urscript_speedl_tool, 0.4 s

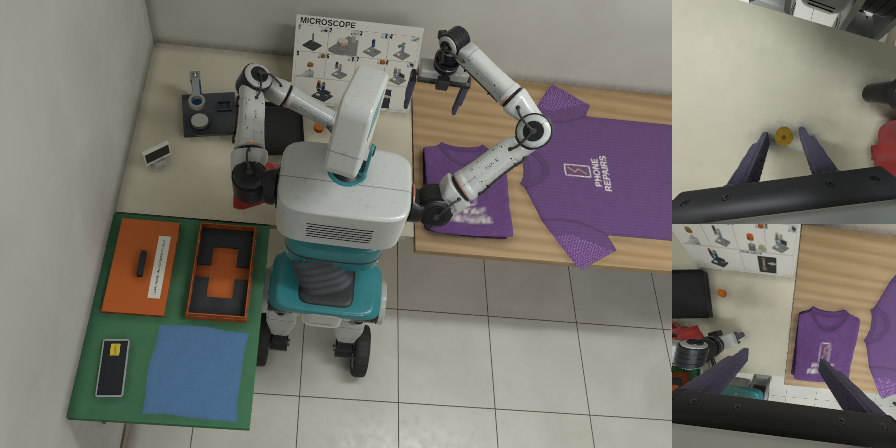R 420 1427 1163, 0 100 0, 100 0 -8, 128. L 190 1777 1131, 0 100 0, -94 0 -35, 54. Base. Camera 1789, 9 88 47, 99 -10 0

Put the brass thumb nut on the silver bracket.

speedl(in_tool([0.000, 0.000, 0.000, 0.00, 0.00, 0.00]), a=5) # right
rq_move(0) # right
speedl(in_tool([0.001, 0.001, 0.000, 0.00, 0.00, 0.00]), a=5) # left
rq_move(226) # left
set_base([0.000, 0.000, 0.000])
